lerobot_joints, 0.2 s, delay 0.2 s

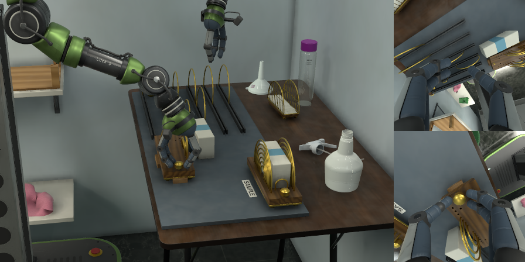R joints 6 -13 81 -26 -33 -140, 395 -278 66, -1 0 -100, -89 46 1, 26, tips 0 -22 146, 12 21 146, -12 21 147. L joints -12 22 71 39 -105 76, 550 50 250, 0 0 -100, -53 -85 1, 31, tips 0 25 145, 12 -23 146, -12 -24 146. Torso joints 838. Base. Camera 180 -1815 888, 15 89 -43, 99 -17 1
{"right_j1.pos": 5.5, "right_j2.pos": -13.0, "right_j3.pos": 80.7, "right_j4.pos": -26.3, "right_j5.pos": -33.1, "right_j6.pos": -140.2, "right_grip.pos": 21, "right_thumb_x.pos": 0.0, "right_thumb_y.pos": -22.2, "right_thumb_z.pos": 145.5, "right_index_x.pos": 11.5, "right_index_y.pos": 21.2, "right_index_z.pos": 146.4, "right_middle_x.pos": -11.5, "right_middle_y.pos": 21.4, "right_middle_z.pos": 146.6, "left_j1.pos": -12.2, "left_j2.pos": 21.9, "left_j3.pos": 70.8, "left_j4.pos": 39.0, "left_j5.pos": -104.8, "left_j6.pos": 76.2, "left_grip.pos": 25, "left_thumb_x.pos": 0.0, "left_thumb_y.pos": 24.8, "left_thumb_z.pos": 145.0, "left_index_x.pos": 11.5, "left_index_y.pos": -23.4, "left_index_z.pos": 146.1, "left_middle_x.pos": -11.5, "left_middle_y.pos": -24.0, "left_middle_z.pos": 146.3, "t1.pos": 837.7, "forward.pos": 0.0, "left.pos": 0.0, "turn_left.pos": 0.0}

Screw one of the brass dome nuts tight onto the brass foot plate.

{"right_j1.pos": 8.0, "right_j2.pos": -13.6, "right_j3.pos": 81.1, "right_j4.pos": -15.8, "right_j5.pos": -28.8, "right_j6.pos": -157.0, "right_grip.pos": 21, "right_thumb_x.pos": 0.0, "right_thumb_y.pos": -22.1, "right_thumb_z.pos": 145.4, "right_index_x.pos": 11.5, "right_index_y.pos": 20.9, "right_index_z.pos": 146.3, "right_middle_x.pos": -11.5, "right_middle_y.pos": 21.6, "right_middle_z.pos": 146.6, "left_j1.pos": -12.2, "left_j2.pos": 21.9, "left_j3.pos": 70.8, "left_j4.pos": 39.0, "left_j5.pos": -104.8, "left_j6.pos": 76.2, "left_grip.pos": 25, "left_thumb_x.pos": 0.0, "left_thumb_y.pos": 24.8, "left_thumb_z.pos": 144.9, "left_index_x.pos": 11.5, "left_index_y.pos": -22.7, "left_index_z.pos": 146.0, "left_middle_x.pos": -11.5, "left_middle_y.pos": -23.7, "left_middle_z.pos": 146.3, "t1.pos": 837.7, "forward.pos": -0.1, "left.pos": 0.1, "turn_left.pos": 0.0}
